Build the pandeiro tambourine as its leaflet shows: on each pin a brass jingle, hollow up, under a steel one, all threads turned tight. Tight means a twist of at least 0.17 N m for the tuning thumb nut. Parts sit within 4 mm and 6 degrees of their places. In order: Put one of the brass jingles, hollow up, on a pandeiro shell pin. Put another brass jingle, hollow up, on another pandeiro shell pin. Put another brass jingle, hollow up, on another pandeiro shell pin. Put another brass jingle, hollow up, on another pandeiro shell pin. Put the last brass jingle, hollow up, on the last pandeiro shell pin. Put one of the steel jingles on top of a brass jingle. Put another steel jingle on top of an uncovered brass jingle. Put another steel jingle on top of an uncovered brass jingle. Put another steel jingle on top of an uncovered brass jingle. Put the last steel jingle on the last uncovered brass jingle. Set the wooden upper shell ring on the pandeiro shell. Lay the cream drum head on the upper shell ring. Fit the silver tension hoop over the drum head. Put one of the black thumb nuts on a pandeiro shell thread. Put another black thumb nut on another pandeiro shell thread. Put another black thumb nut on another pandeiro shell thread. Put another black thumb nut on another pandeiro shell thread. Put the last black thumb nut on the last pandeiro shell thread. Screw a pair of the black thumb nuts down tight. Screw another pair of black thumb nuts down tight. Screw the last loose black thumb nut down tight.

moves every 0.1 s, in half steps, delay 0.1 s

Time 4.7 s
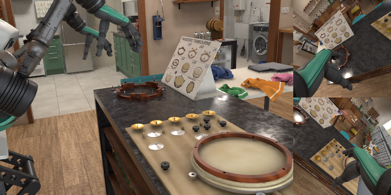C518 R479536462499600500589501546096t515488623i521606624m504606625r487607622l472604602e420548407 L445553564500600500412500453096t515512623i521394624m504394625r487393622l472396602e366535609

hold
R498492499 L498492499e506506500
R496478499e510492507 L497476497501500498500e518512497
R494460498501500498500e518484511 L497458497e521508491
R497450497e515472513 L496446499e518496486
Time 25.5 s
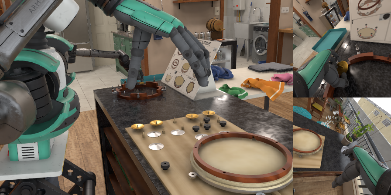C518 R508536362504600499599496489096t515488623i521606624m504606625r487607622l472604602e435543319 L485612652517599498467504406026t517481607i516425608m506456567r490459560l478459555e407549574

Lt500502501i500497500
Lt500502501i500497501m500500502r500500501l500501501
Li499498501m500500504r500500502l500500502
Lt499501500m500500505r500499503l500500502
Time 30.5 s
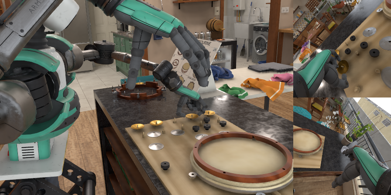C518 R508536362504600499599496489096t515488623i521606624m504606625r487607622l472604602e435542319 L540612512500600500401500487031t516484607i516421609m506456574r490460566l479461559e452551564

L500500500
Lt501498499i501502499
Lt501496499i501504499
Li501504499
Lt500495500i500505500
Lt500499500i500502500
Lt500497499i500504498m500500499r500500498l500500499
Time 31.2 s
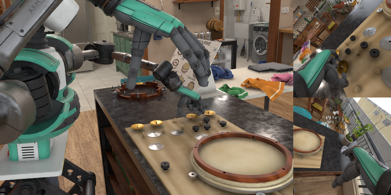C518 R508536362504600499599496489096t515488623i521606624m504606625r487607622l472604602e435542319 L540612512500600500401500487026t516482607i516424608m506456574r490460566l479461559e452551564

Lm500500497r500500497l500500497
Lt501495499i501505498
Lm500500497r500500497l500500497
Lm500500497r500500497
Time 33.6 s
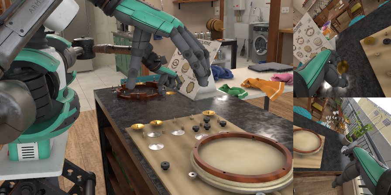C518 R508536362504600499599496489096t515488623i521606624m504606625r487607622l472604602e435542319 L519595541500600500418500442027t516482607i516425608m506455563r490458557l479459552e427546573

L438500592502462501500
L437500589501462503500
L437500589499462502500
L437500589500462500500
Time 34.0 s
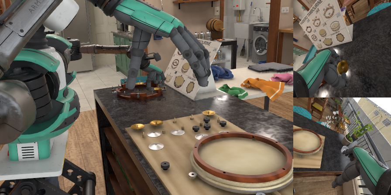C518 R508536362504600499599496489096t515488623i521606624m504606625r487607622l472604602e435542319 L506595560500600500438500421027t516482607i516425608m506455563r490458557l479459552e411547574

L439500590502462501500
Re500498500 L439500590502462501500e451508490
L439500590502462501500e455510490
L439500590500462500500e460508490
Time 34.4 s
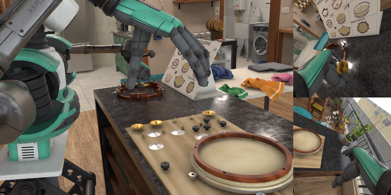C518 R508536362504600499599496489096t515488623i521606624m504606625r487607622l472604602e435542319 L492595580500600500463500407027t516482607i516425608m506455563r490458557l479459552e398548572

L437500589499462502500t501493498r500499499
L437500589500462500500
L437500589502462501500
L439500590502462501500
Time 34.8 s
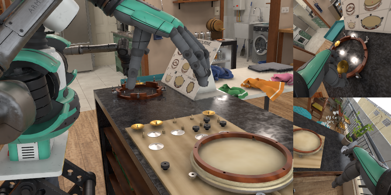C518 R508536362504600499599496489096t515488623i521606624m504606625r487607622l472604602e435542319 L478596599501600499491499400026t516481607i516424608m506455563r490457556l479459552e390549570

L439500590502462501500
L440500588500462500500
L442502585500462500500e504504502
L445506579502466501500e505506503
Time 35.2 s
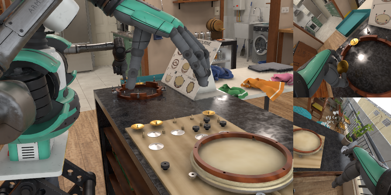C518 R508536362504600499599496489096t515488623i521606624m504606625r487607622l472604602e435542319 L465596618501600499519499402026t516481607i516424608m506455563r490457556l479459552e387548569

L457506561502474501500e507506504
L471506541502482501500e508500502
L487504520
hold
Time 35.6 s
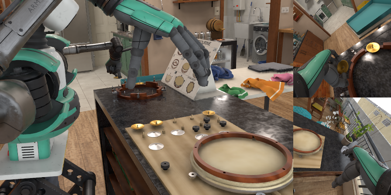C518 R508536362504600499599496489096t515488623i521606624m504606625r487607622l472604602e435542319 L455597632500600499539499408026t516481607i516424608m506455563r490457556l479459552e388549569

L500498500500498500500
hold
L500498500500500500500
hold
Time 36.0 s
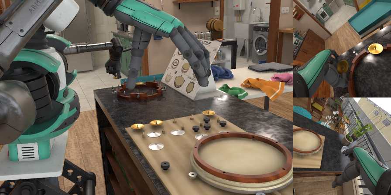C518 R508536362504600499599496489096t515488623i521606624m504606625r487607622l472604602e435542319 L454597633500600500540500408026t516481607i516424608m506455563r490457556l479459552e389549569

hold
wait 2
L503516495503500504500
L507532490504500509500
L508538493504500509500
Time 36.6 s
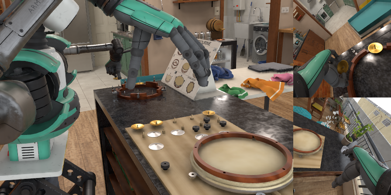C518 R508536362504600499599496489096t515488623i521606624m504606625r487607622l472604602e435542319 L455600632498600501540502408026t516481607i516424608m506455563r490457556l479459552e389549570

L505534496
L501524498
L499518497
L500520500
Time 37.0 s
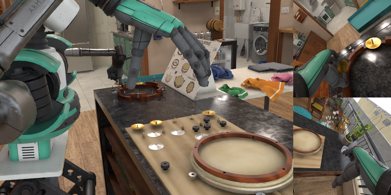C518 R508536362504600499599496489096t515488623i521606624m504606625r487607622l472604602e435542319 L455606631495600502540504408026t516481607i516424608m506455563r490457556l479459552e391549570

L500524500
L500526500
L501524498
L501514498
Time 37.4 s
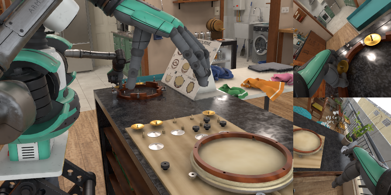C518 R508536362504600499599496489096t515488623i521606624m504606625r487607622l472604602e435542319 L455611631495600502540504408026t516481607i516424608m506455563r490457556l479459552e392549571

hold
L500500500
hold
L500500500t501495499i501506499l500500499
Lt500498500i500502500l500500499
Lt500501500i500499500l500500501
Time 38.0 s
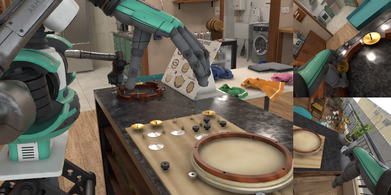C518 R508536362504600499599496489096t515488623i521606624m504606625r487607622l472604602e435542319 L456613631495600502540504408026t516481607i516424608m506455563r490457556l479459551e392549571

Lt499501500l500500501
Lt500502500i500497499
Lt500503501i500497500m500501503r500502502l501501502
Lm500500506r500503504l501502503
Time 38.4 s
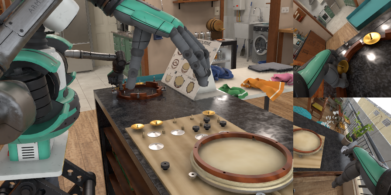C518 R508536362504600499599496489096t515488623i521606624m504606625r487607622l472604602e435542319 L456613631495600502540504408028t516482607i516423608m506455563r490457556l478459552e392549571

Lm500500506r500502507l500501502
Lm500500506l500501505
Lm500501505r500500504
L500496500499502502500r500500502l501501504
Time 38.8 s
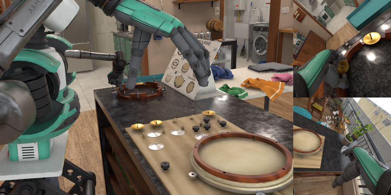C518 R508536362504600499599496489096t515488623i521606624m504606625r487607622l472604602e435542319 L455613631495600502540504408031t516484608i516421608m506456570r490460563l478460555e392549571

L501478498500504500500m500500502r500500502
L506456494500506500500
L512438486500514500500r500500501l500500501
L522432475500522500500
